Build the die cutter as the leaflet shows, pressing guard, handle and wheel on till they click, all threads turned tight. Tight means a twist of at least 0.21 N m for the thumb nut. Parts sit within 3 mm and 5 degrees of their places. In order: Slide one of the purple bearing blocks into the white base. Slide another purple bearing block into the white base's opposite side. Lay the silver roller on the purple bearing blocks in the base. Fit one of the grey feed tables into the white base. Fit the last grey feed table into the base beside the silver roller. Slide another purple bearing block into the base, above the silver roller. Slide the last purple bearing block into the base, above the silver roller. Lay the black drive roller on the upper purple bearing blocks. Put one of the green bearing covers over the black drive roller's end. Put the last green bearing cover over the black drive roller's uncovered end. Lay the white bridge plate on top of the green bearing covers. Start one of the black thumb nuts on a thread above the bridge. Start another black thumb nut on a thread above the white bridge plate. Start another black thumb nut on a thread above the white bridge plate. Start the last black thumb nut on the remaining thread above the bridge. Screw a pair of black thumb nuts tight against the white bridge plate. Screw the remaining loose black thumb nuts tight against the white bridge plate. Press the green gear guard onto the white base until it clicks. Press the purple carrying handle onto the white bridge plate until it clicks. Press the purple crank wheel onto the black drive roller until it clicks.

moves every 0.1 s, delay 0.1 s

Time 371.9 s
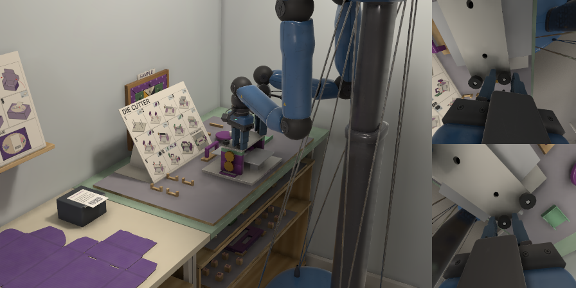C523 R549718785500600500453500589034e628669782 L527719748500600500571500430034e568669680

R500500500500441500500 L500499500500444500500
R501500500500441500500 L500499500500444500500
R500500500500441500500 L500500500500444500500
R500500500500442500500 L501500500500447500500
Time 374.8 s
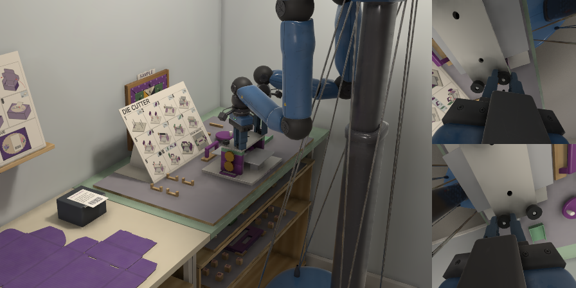C523 R549718785500600500434500575026e628669782 L527719748500600500538500407026e568669680

R500500500500557500500 L499500500499550500500
R500500500500557500500 L499500500500549500500
R500500500500558500500 L499500500500549500500
R500500500500555500500 L499500500500547501500
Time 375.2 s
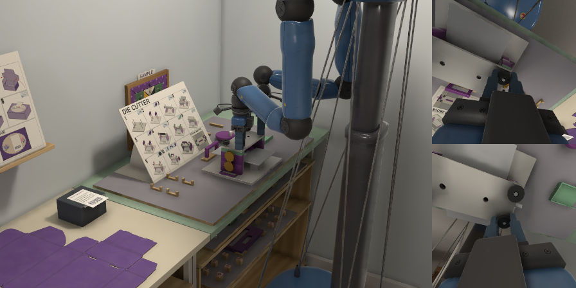C523 R549719785500600500515500599026e628669782 L527719748500600500464500407026e568669680

R500500500500541500500 L499500500500535501500
R500500500500525500510 L499500501500521500510
R500500500500512500508 L499500501500510500508
R500500500500504500500 L499500501500504501500
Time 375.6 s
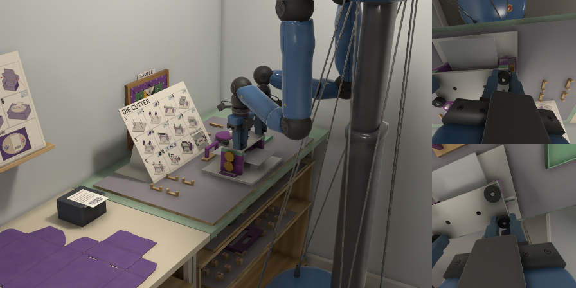C523 R549719785500600500564500577026e628669782 L527719748501600500426500432026e568669680

R500500500500501500500
hold
hold
hold
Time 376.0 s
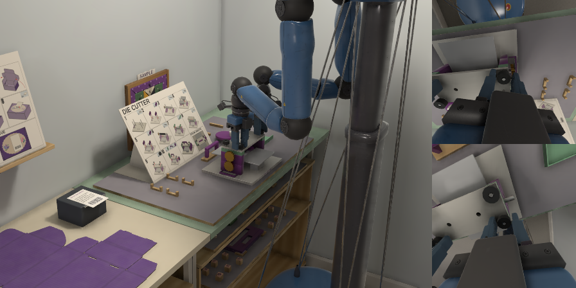C523 R549719785500600500565500576034e629669782 L527719749500600500425500434034e568669680

hold
hold
R499500500500476500500 L500500500500476500500
R499500500500451500500 L500500500500452500500
